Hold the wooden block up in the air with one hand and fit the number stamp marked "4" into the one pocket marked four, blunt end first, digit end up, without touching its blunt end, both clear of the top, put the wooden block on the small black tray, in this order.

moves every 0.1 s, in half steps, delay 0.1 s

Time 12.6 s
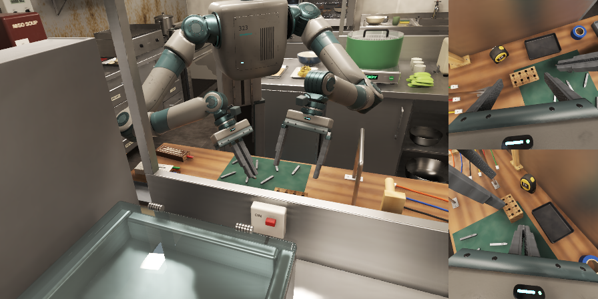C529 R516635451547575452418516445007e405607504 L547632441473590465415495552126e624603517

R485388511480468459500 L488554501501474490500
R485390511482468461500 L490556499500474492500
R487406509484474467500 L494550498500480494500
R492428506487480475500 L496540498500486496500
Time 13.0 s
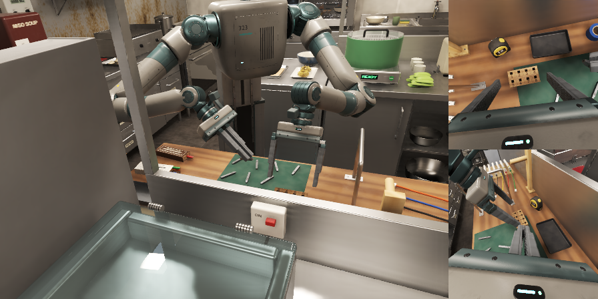C529 R514621452566560455431525432007e392595509 L545640441482591462409499541128e619606517

R498454504493488484500 L500526498
L500514500
R502488502498496496500
hold
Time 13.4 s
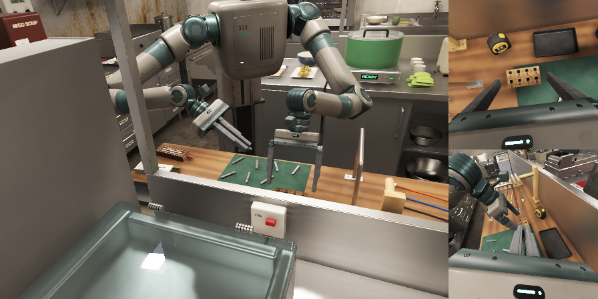C529 R513613453574552457438528427007e385586512 L545644440485591462407500537128e617608518

hold
hold
hold
L500518498
L498536496
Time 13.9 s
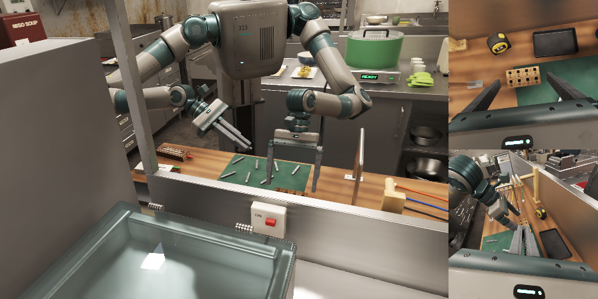C529 R513613453574552458439528426007e384585513 L544644440485591462407500537128e617608518

L498548494
L498546494
L498536494
L498526496
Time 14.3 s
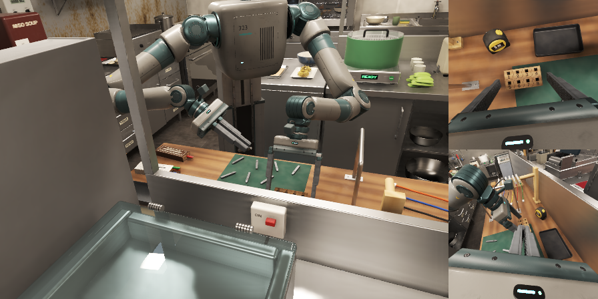C529 R513613453574552458439528426007e385585512 L544650439485591462407500537128e616610519

L498514500
L500506502
hold
L502500502500500500460
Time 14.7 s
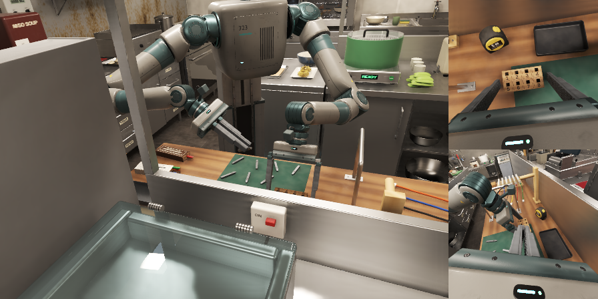C529 R513613453574552458439528426007e385585512 L543654438485591462407500537128e615611520

L502498502500500500460
L502498502500500500460
L500498502500500500490
L500498502500500500490
R500498504 L500498502500500500490
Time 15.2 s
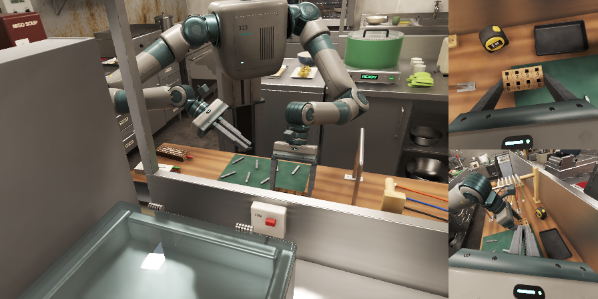C529 R513613453574552458439528426007e385585512 L544654438485591462407500537104e615611520

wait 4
L502498502
hold
hold
R510492509496496494500 L500476508498508502500
R517488515491492489500 L499454514498518506500
R527482522487486483500 L497438520495532510500e534484500
R533476528483482477500 L497438526495540512500
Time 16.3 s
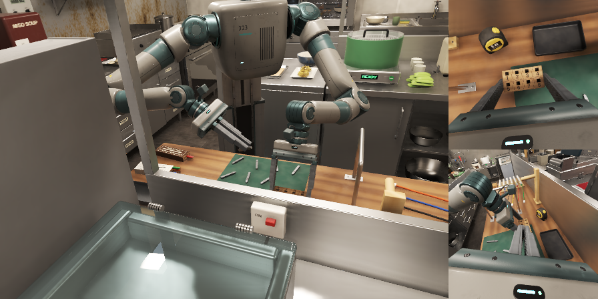C529 R514613453576550458440528425007e384585513 L543652438483591462408499540104e616610520

R534474530483480475500 L494444530495546512500
R534472532481480473500 L494448532495548514500
R534472534481480473500 L494452536495550514500
R534472534481480473500 L494456540495550514500
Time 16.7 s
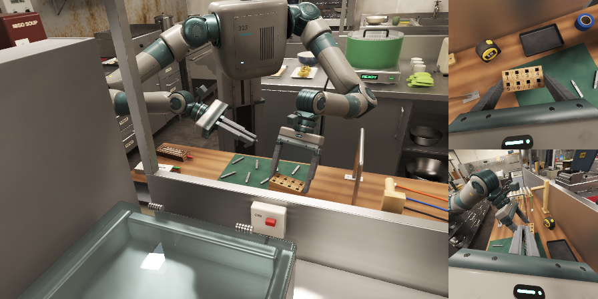C529 R520609458586534463453528416007e383586516 L542642443467588466422495562104e625607521

R534472534481478473500 L494456544495550514500
R534470534481478473500 L494458544495550514500
R532470534481480473500 L495460546495548514500
R530470534481480475500 L493460546495548516500
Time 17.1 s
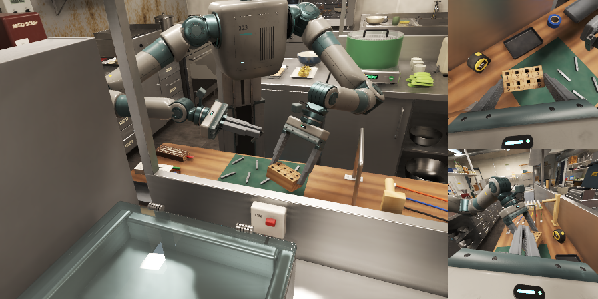C529 R525605463594518471467525409007e383583513 L541636449453585475442492581104e631605523

R530470534481480475500 L493460548495550516500
R530472534481480475500 L493460550495550516500
R532474538481478473500 L495462550497550514500
R534476538481478473500 L495462552497550514500
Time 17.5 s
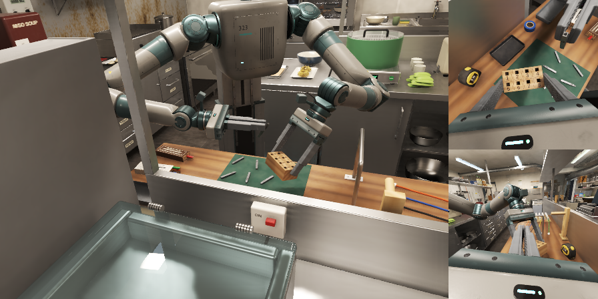C529 R529601466598504479478520404007e384578507 L540631455443581485463491592104e634603524

R536476540481478475500e534520464 L491460552495550514500
R536480538483480475500 L489460549495548514500
R536486534487482481500 L487462545495540512500
R533494528491488485500 L486464537498528508500
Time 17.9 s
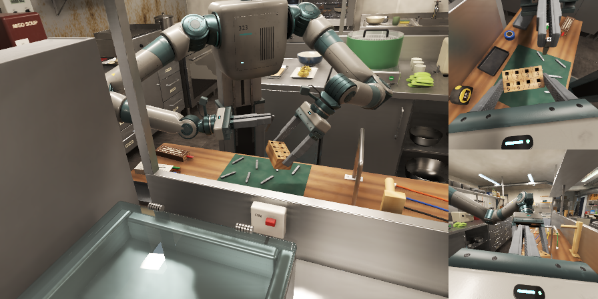C529 R534597472599487491493512401007e391581500 L539625464435576502492491599104e636601523

R525498519 L489472525
L493482516500508502500
R508500506
L500496504500502502500
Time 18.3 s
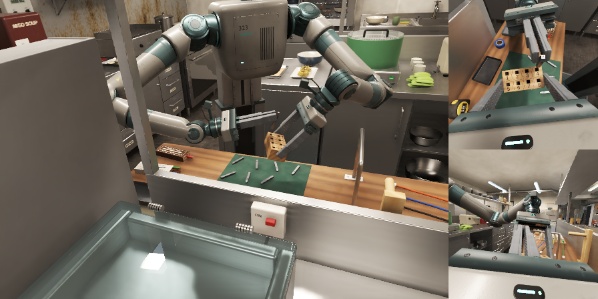C529 R538597475598482496497509400007e393584499 L537621467433574507501492600104e635600522

hold
hold
hold
hold
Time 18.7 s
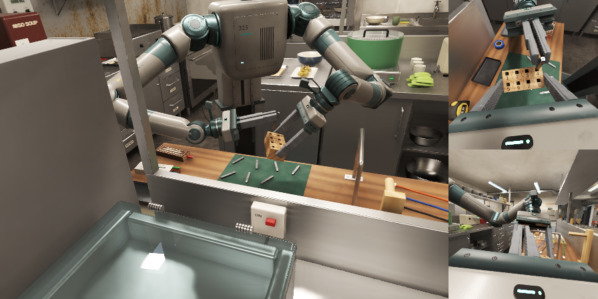C529 R538597475598482496497509400007e393584499 L537621467433574508502492600104e635600522

hold
R502500504498500500500
R500504504
R500510506498500498500
R500512506
R498512506
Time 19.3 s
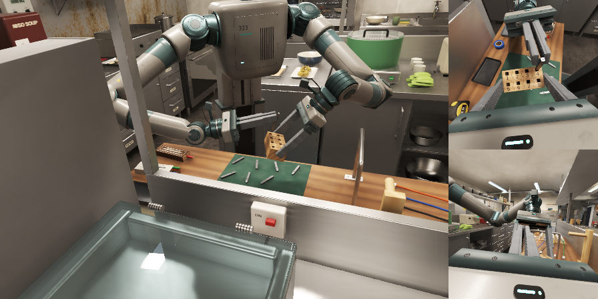C529 R538598475598482496497508400007e393584499 L537621467433574508502492600104e635600522

R498512504
R498510504
R500508504
R500506504
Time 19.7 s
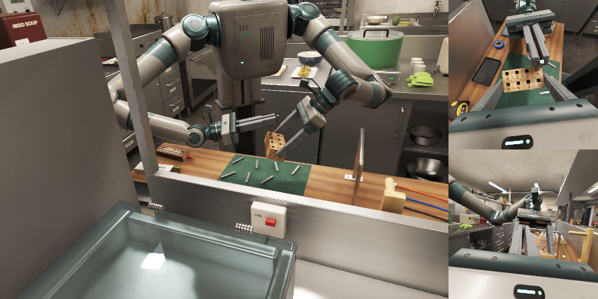C529 R537601475598481496497508400007e394585499 L537621467433574508502492600104e635600522

R500504504
R500504504
hold
R500502504
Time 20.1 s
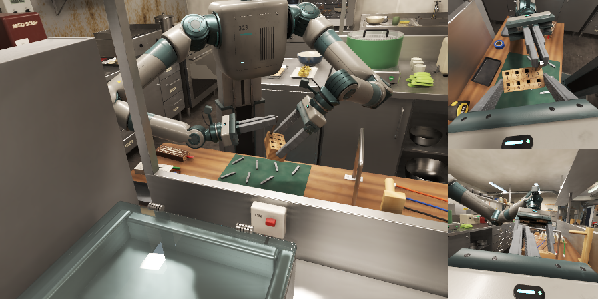C529 R537602475598481496497508400007e394586499 L537621467433574508502492600104e635600522

R500502502
R500504502
R498506504
R498508504
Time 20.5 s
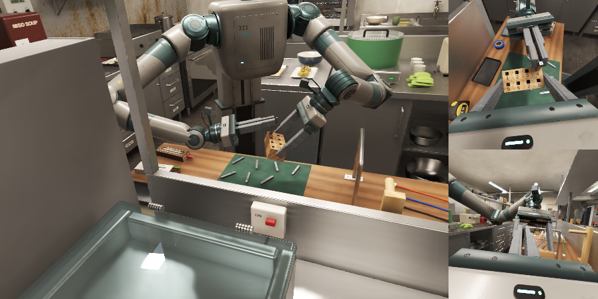C529 R537602475598481496498508400007e394586499 L537621467433574508502492600104e635600522

R498510504
R498512504
R498512504
R498512504
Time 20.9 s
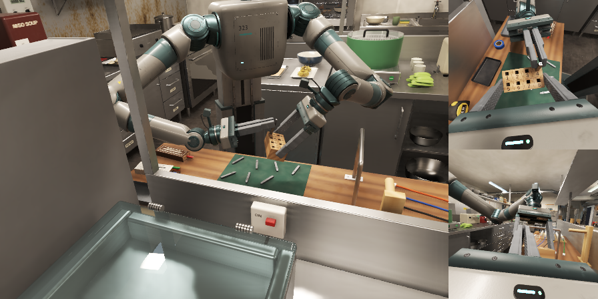C529 R536604476598481496498508400007e394586500 L537621467433574508502492600104e635600522

R498512504
R498512504
R498512504
R498512504
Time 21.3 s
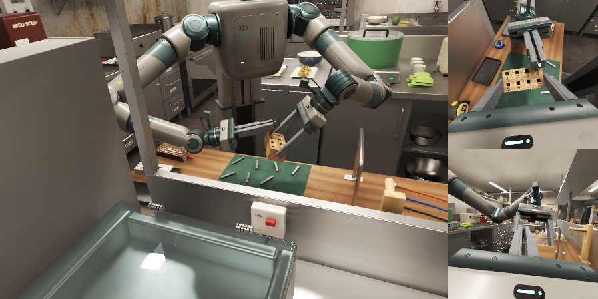C529 R536606476598481496498508400007e394587500 L537621467433574508502492600104e635600522

R498510504
R498510504
R498508504
hold
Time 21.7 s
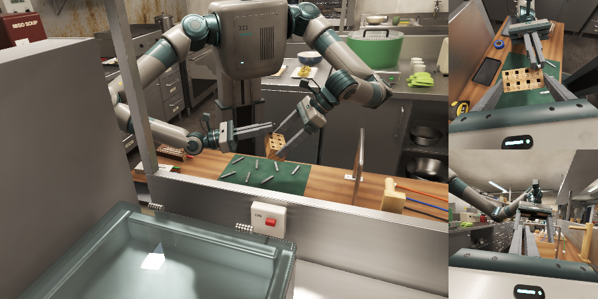C529 R535608476598481496497508400007e394587500 L537621467433574508502492600104e635600522

R500504504
hold
L502496504
hold
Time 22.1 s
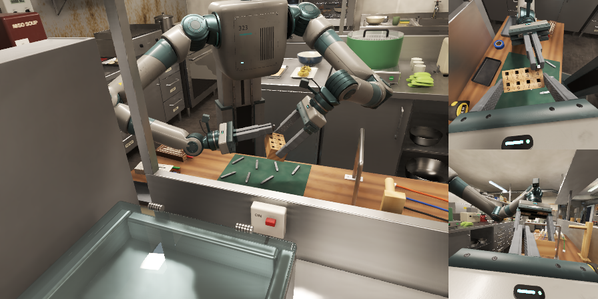C529 R535609476598481496497508400007e394587500 L537621467433574508502492600104e635600522

hold
R502500502500500500511
hold
hold
hold
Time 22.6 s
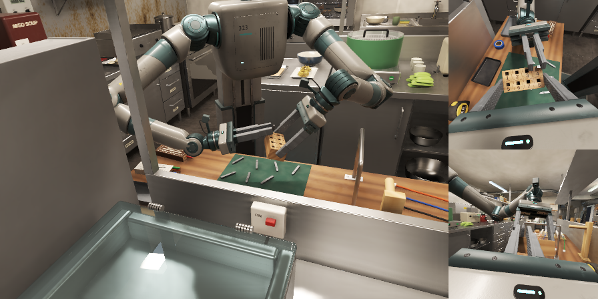C529 R535609476598481496498508400018e394587500 L537621467433574508502492600104e635600522

R496498504
R480502503
R458506504
R430512506
R411514507500500502500 L496500498500496500500
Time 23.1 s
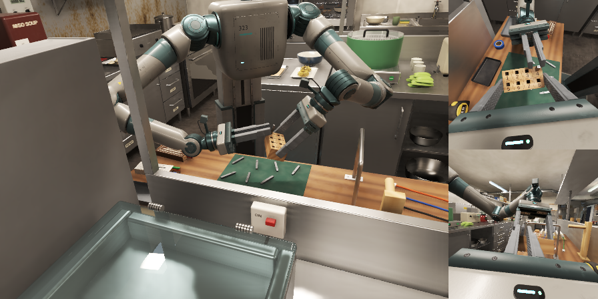C529 R532610476598481496497508400018e392586501 L537621467433574508502492600104e635600522

R406514505502504504500 L485506483500488496500
R410508503505510510540 L470514464502476492500
R416500501511518515540 L457518446503464488500e453504473
R420494500515524521540 L448520435503456488500
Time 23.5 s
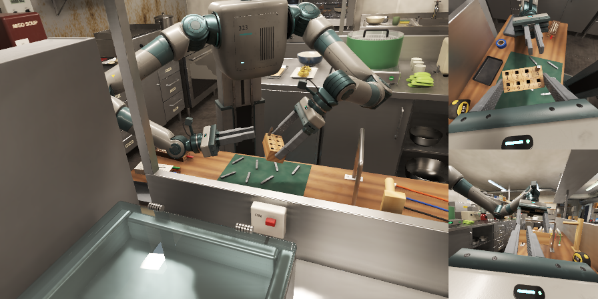C529 R518612476598483494495509401029e385578507 L535622465434575505497491600104e634600521

R424488500519528523540 L444516429503450486500
R426484500519530527540 L442514427503448486500
R428482500519530527531 L442512425503448486500
R432484502519528525500 L442512425503448486500
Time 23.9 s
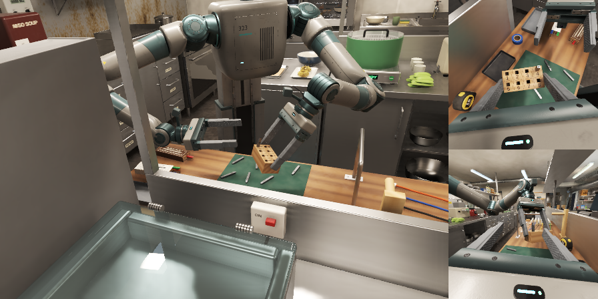C529 R506611476598496479480517403109e375565516 L526626454440580491473490596104e625600516

R444488503515522521500 L442512425503446484500
R460492504511516515500 L442514425503446484500
R476494505 L442518427503446484500
R488496503 L444522429503448486500
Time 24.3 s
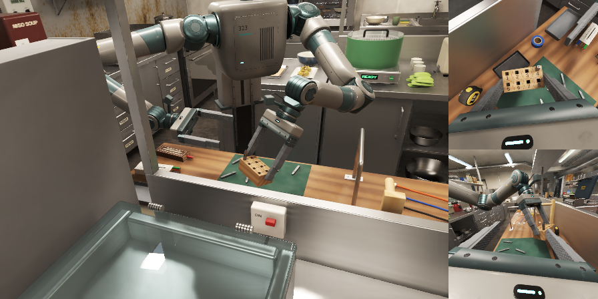C529 R496609476594510467465521409128e370551524 L517628442451585478447491584104e612598509

R496498504502502502500 L448532433503448486500
L453542437503448484500
L461556448503448484500
L470564458501450484500
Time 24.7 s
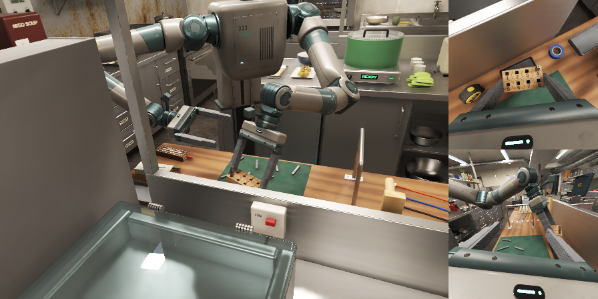C529 R495609476593512465463522410128e369549525 L508635430468589468423495563104e592595503

L481564473501460488500e428498496
L493554486498472492500e458494496
R504496502 L500536494
R504496502
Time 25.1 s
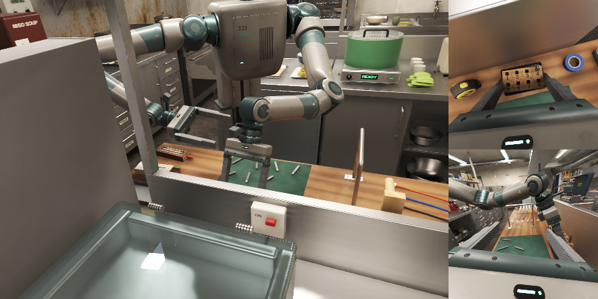C529 R494609476593512465463522410128e369549525 L504644426480591464412499547104e584595503

L502506500500498500500
L502500502
hold
hold
